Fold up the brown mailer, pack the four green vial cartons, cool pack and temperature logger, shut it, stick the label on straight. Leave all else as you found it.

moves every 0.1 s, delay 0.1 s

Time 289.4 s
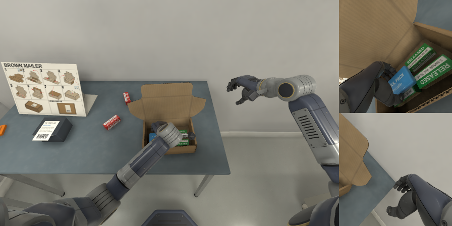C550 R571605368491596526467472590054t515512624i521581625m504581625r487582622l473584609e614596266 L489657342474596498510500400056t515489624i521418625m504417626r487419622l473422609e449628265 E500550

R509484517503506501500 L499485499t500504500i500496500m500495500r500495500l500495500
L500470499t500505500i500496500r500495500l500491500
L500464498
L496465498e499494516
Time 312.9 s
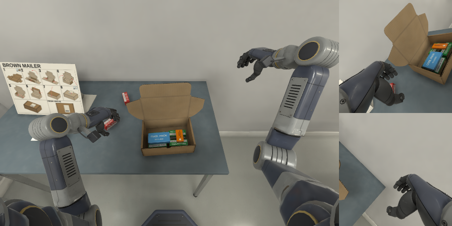C550 R574582375491595530474469591054t515512624i521581625m504581625r487582622l473584609e579605295 L440623335507598516463517409054t515488624i521419626m504418626r488418622l473416609e440630251 E500550

R502499477498492497500t500498500i500502500m500502500r500502500l500502500 Lt500496500i500504500m500505500r500504500l499504500
R502499456497483495500 Lt500488500i500512500m500512500r500512500l499512500
R497498450497480494500 Li500512500m500512500r500512500l500511500
R488498454496480494500e518499490 Lt500489500i500512500m500512500r500512500l500511500
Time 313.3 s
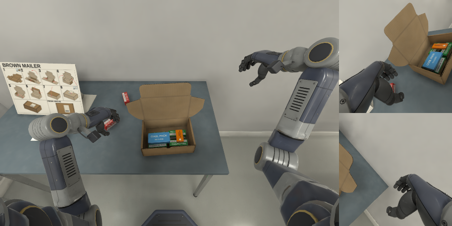C550 R575582363492596526458473587057t515511624i521583625m504583625r487584622l473585609e583606292 L440623335507598516463517409039t515481625i521427626m504426626r488426622l472425609e440630251 E500550

R471497470495480494500e523493493 Lt500497500i500506500m500506500r500506500l500505500
R457497486495479494500e520486500 Lt500497500m500504500r500504500l500504500
R449497498495479494500e516479507 Li500502499
R448496504496480494500e514474512 Lt500493498i500504499m500502499l500501500
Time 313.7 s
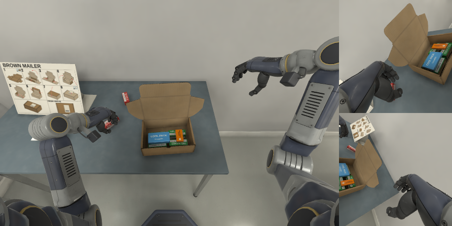C550 R564581352494598519435482574058t515510624i521583625m504583625r487584622l473586609e589603291 L440623335506598516463518409025t515475625i521435626m504435626r488434622l472432609e439630252 E500550

R448496506496480495500e510470517 Lt500498500i500501500m500501500
R448497506496480495500e496472523 Lt500499500i500499500m500499500
R448497506496480495500e483475527 Lm500499500
R447497507496480495500 Li500499500
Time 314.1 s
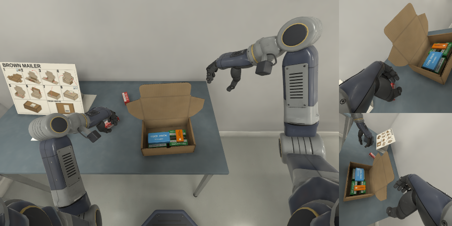C550 R542580354499599512414493551058t515510624i521583625m504583625r487584622l473586609e592591298 L440623335506598516463517409020t515471624i521437625m504436625r488435622l472433609e439630251 E500550

R448497507497480494500
R449497506497480494500
R450498508497481495500
R452501512497481495500
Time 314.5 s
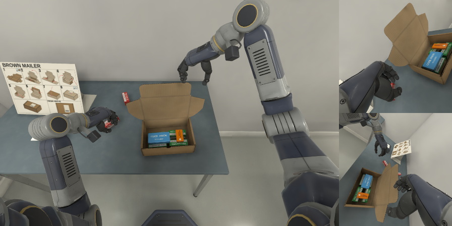C550 R517579357506600506402505519058t515510624i521583625m504583625r487584622l473586609e575577312 L440623335506598516463517409021t515471624i521436625m504435625r488435622l472433609e440630251 E500550

R459507518497482495500
R467513524497483495500
R481517518498488497500
R494519507500495499500
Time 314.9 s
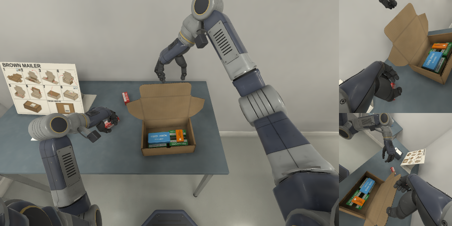C550 R501582364513599503401513495058t515510624i521583625m504583625r487584622l473586609e561568317 L440623335506598516463517409021t515471624i521436625m504435625r488435622l472433609e440630251 E500550

R502516500
R503510498
R503506493501500500500
R503506487502500499500e511511497
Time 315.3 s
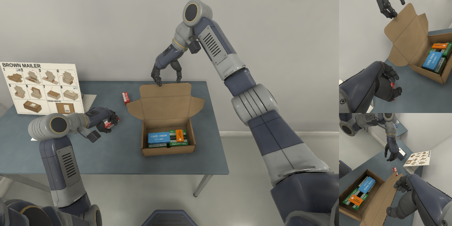C550 R499588366513599504401513490058t515510624i521583625m504583624r487584622l473586609e559571317 L440623335507598516463518409021t515471624i521436625m504435625r488435622l472433609e440630251 E500550

R504507483503501499500e515515495
R504508481503501499500m501502502
R505512479503501499500m501503503
R505517478504500499500m501504503
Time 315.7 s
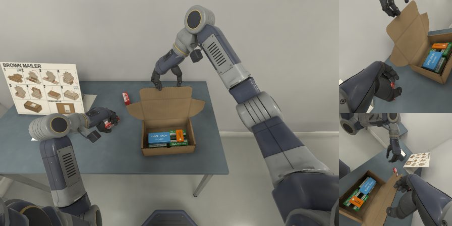C550 R500589359512599510401512491057t515510624i521583625m504581623r487584622l473586609e565578314 L440623335507598516463518409021t515471624i521436625m504435625r488435622l472433609e440631251 E500550

R505522480504500498500m500505504
R506526484504501498500m500507504
R507531488507502497500m499508505
R506532490512502498500m499509504
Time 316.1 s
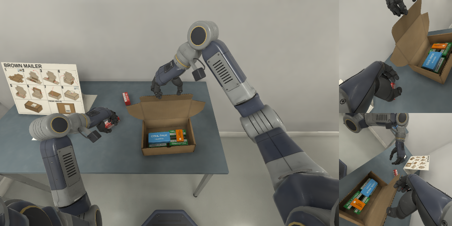C549 R500593352509598518401511491056t515510624i521583625m505580624r487584622l473586609e569585312 L440623336507598516463518409021t515471624i521436625m504435625r488435622l472433609e440631253 E500550

R503527489516501500500
R502524488518500500500
R501516491513500500500m499504501
R500507496506501500500
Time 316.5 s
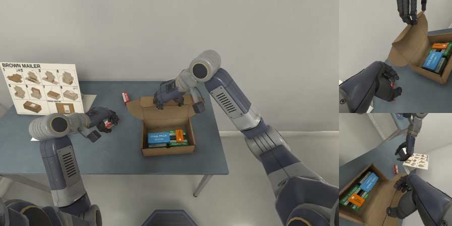C550 R501606347509591541401512495059t515510624i521583625m504585627r487584622l473586609e576601300 L440623335507598516463518409021t515471624i521436625m504435625r488435622l472433609e439630251 E500550

Rm499503500
hold
Rm500502499
hold
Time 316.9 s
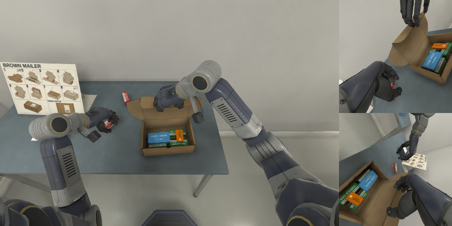C550 R501607347509590543401512496059t515510624i521583625m503586627r487584622l473586609e576601300 L440623335507598516463517409021t515471624i521436625m504435625r488435622l472433609e440630251 E500550

Rm501501500
Rm501500500 L501500498
L501500499
hold
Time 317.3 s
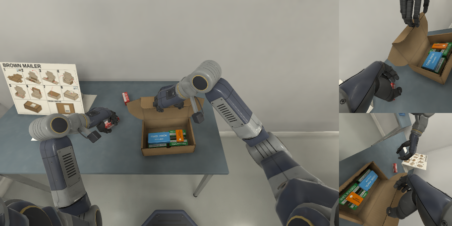C550 R501607347509590543401512496059t515510624i521583625m504586626r487584622l473586609e576601300 L440623335507598516463518409021t515471624i521436625m504435625r488435622l472433609e440631251 E500550

Rm500499500
hold
R501503499502500500500m500498500e504501498
R501512499509500500500
R501520499515500501500
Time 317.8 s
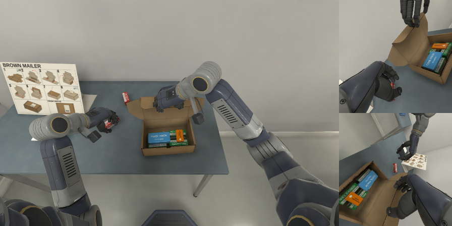C550 R501609347509587548401512497059t515510624i521583625m504584625r487584622l473586609e578603297 L440623335507598516463518409021t515471624i521436625m504435625r488435622l472433609e440630251 E500550

R501522500517500501500
R501521503517500501500m500499500
R500520506516500501500
R500513505510500500500m500499500
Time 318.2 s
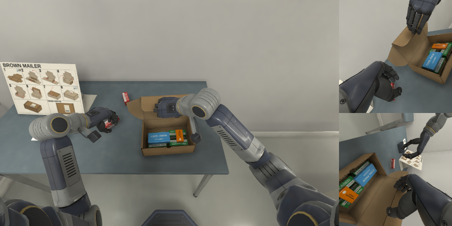C550 R501616349507575566401510499058t515510624i521583625m504584625r487584622l473586609e580612288 L440623335507598516463518409021t515471624i521436625m504435625r488435622l472433609e440630252 E500550

R501495499496500499500
R502480494484501499500
R501472495478501498500m500499501
R500470499476500498500
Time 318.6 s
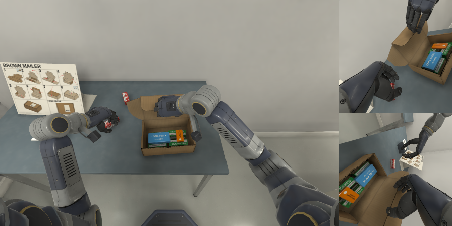C550 R501611348509583554401512498058t515510624i521583625m504583625r487584622l473586609e578607294 L440623335507598516463517409021t515471624i521436625m504435625r488435622l472433609e440630251 E500550

R500469504475500498500
R501470504478500498500
R504472497488500499500
R508476489m500501500
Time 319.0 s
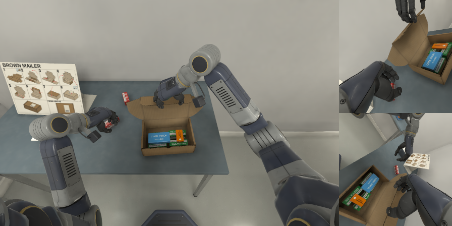C550 R502599347511595528401513494058t515510624i521583625m504582626r487584622l473586609e573593306 L440623335507598516463517409021t515471624i521436625m504435625r488435622l472433609e440630251 E500550

R510477486e507489504
R514480488499503502500t500506500i500494500m500493500r500494500l500493500
R523488495494511506500t500512500i500488500m500488500r500488500l500487500
R531495500490518511500t500512500i500488500m500487500r500488500l500487500
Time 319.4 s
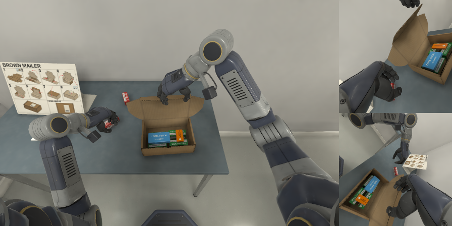C550 R507591343510596526401511497051t515513624i521580625m504579626r487580622l473581609e576590307 L440623335507598516463518409021t515471624i521436625m504435625r488435622l472433609e440630251 E500550

R535498501488520513500t500511500i500488500m500488500r500488500l500489500
R536499501488521513500t500509500i500495500m500494500r500494500l500495500
R536500502489521512500t500503500i500495500m500496499r500495500l500497500
R534502505489521512500t500501500i500499500
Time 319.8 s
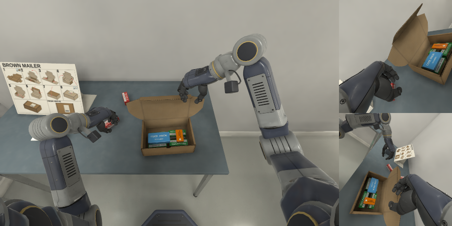C550 R523591344494600505405493532024t515527625i521567626m504566626r487567622l473568609e584599297 L440623335507598516463517409021t515471624i521436625m504435625r488435622l472433609e439630251 E500550

R533506509489521513500t500504499i500496499m500498499l500499500
R531509513489521513500t500501500i500499500m500499500
R528512517488520512500t500505499i500497500m500499500
R525514519488520512500t500500501i500501500m500501500 L500497503499499497500
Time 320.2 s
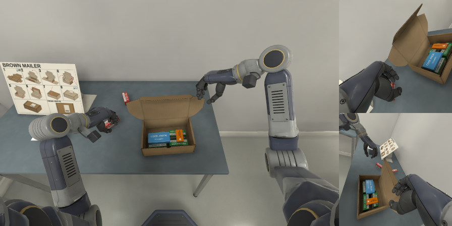C550 R535594349477597494420485558021t515529624i521564625m504564625r487565622l473568609e587604291 L440623335507598516463518409021t515471624i521436625m504435625r488435622l472433609e440630251 E500550

R522515521489521512500t500499500e502509488 L499490515495494487500
R520517522489521512500t500499500 L498483527492489479500
R518518522489521512500 L499480532491487476500
R517519522489521512500 L500481532491487475500
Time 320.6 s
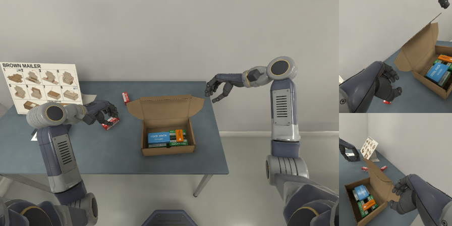C550 R544601358456589487445485582021t515529624i521565625m504565625r487565622l473568609e588608286 L440618343527596510477517404021t515471624i521436625m504435625r488435622l472433609e435628259 E500550

R516519522490521513500 L501483531491487475500e487487525
R511520521490521513500 L504487530491487475500
R499521517489521512500 L510498527491487476500
R491519513490519510500 L514507521492488479500
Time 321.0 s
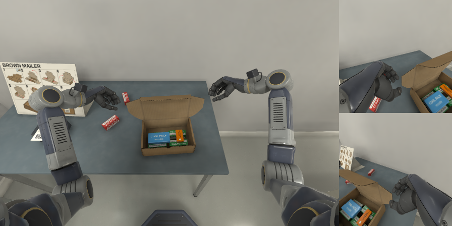C550 R547611369434575490480495598021t515529624i521565625m504565625r487565622l473568609e583614282 L444612358563578506503505400021t515471624i521436625m504435625r488435622l472433609e430622271 E500550

R493510506495511506500 L509506510496493488500
R497502500 L502502501
hold
hold
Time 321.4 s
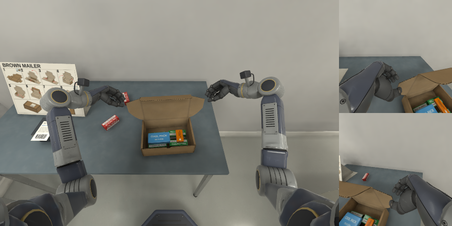C550 R546613371429570494490499600021t515529624i521565625m504565625r487565622l473568609e581616280 L446613361571571507510501400021t515471624i521436625m504435625r488435622l472433609e432623271 E500550

R490508499500501500500t500504500i500496500m500496500r500496500l500495500 L509509500500498500500t500496500i500504500m500504500r500504500l500504500
R481517499499501500500r500494500 L517517501499497500500t500493498i500503499m500502499r500505500l500505500
R481518498t500504500i500496500m500496500r500494500l500495500 L517517501t500498500i500502500m500503500l500503500
R486512498t500504500i500496500m500496500r500494500l500495500 L513512500t500498500i500503500m500504500r500506500l500506500
